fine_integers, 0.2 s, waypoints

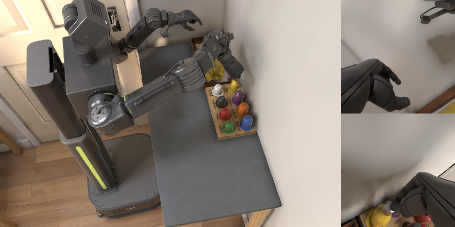R 618 1 136, 19 8 -98, 45 -89 2, 0, tips 12 34 104, 14 41 105, 5 38 53, -8 36 47, -18 35 43. L 508 268 196, 61 -2 -79, -79 3 -62, 17, tips 12 -19 105, 13 -61 106, 5 -36 62, -8 -34 55, -18 -33 50. Base. Camera 216 -834 1311, 6 52 -85, 97 -22 -6
61845,51,13583,-30102,-7262,-3156,0,1232,3364,10422,1420,4137,10493,528,3760,5275,-835,3635,4731,-1847,3506,4281,50836,26760,19634,-18072,18794,-6454,1729,1234,-1858,10494,1258,-6062,10558,547,-3631,6241,-838,-3400,5532,-1808,-3279,4953,0,0,0

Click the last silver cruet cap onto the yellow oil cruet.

61759,96,13833,-30094,-7284,-3170,0,1361,4339,10115,1547,3297,10180,529,3761,5264,-842,3615,4781,-1821,3509,4280,50761,26768,19635,-18072,18794,-6450,1740,1247,-1904,10496,1229,-6156,10613,543,-3631,6180,-843,-3405,5471,-1765,-3289,4891,7,0,3
